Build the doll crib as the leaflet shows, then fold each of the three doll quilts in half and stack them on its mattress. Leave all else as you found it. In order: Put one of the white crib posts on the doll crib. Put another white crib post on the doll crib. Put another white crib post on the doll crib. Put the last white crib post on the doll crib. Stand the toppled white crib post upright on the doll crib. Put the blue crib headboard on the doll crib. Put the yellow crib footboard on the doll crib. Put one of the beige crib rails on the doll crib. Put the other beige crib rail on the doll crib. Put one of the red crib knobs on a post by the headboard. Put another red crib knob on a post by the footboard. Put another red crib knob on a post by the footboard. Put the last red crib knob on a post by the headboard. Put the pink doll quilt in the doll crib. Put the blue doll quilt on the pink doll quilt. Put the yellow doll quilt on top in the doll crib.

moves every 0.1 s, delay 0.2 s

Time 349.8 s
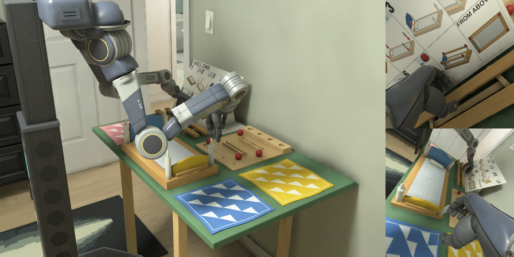C523 R518641569500600500470500595046t515516624i521577626m504577625r487577621l472580609e468625519 L489682722500600500414500449031t514476624i521431625m504430625r488430622l472427609e417623651

L499503499
L499504499
L500504500
L500504500
L499504500
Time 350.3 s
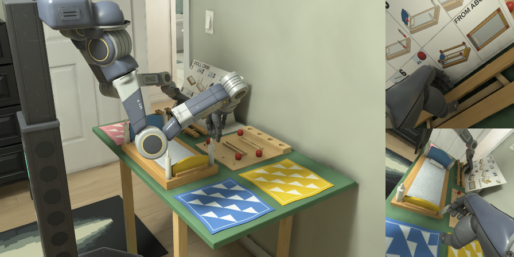C523 R518641569500600500470500595046t515516624i521577626m504577625r487577621l472580609e468625519 L489684722500600500414500449031t514476624i521431625m504430625r488430622l472427609e417623651

L499504500
L499504499
L499503499
L499503499
L500502500
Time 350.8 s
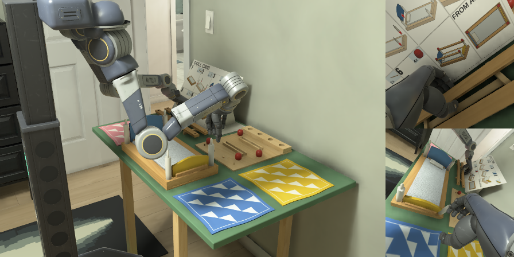C523 R518641569500600500470500595046t515516624i521577626m504577625r487577621l472580609e468625519 L490687722500600500414500449031t514476624i521431625m504430625r488430622l472427609e417623652

hold
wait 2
Lt501496500i500504500m500505500r500505500l500505500
hold
Li500504500m500505500r500505500l500505500
Lt500501500i500499500m500505500r500505500l500506500
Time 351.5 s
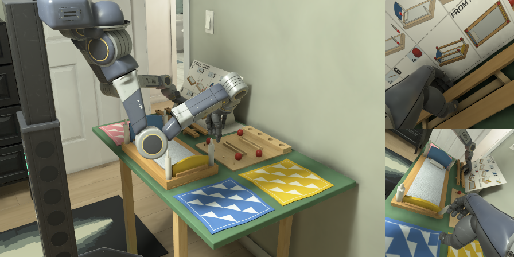C523 R518641569500600500470500595046t515516624i521577626m504577625r487577621l472580609e468625519 L490688722500600500414500449029t515475624i521432625m504431625r488431622l472429609e417623652

Lt500498500i500501500m500501500
Lt501490498i500505499m500501499
Lt502482495i500508498m500502498r500502499
Lt501481495i500508498r500503499
Lt501482495i499509498m500505499l500501500
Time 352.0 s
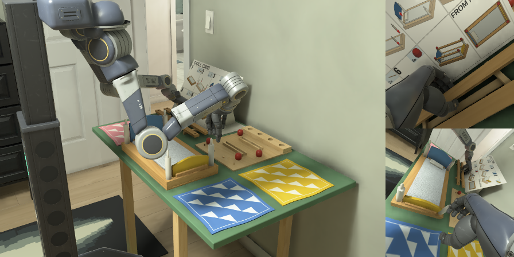C523 R518641569500600500470500595046t515516624i521577626m504577625r487577621l472580609e468625519 L490688722500600500414500449024t515473624i521435625m504435625r488437622l472437609e417623652

Li499510497
hold
Lm500505498
hold
hold
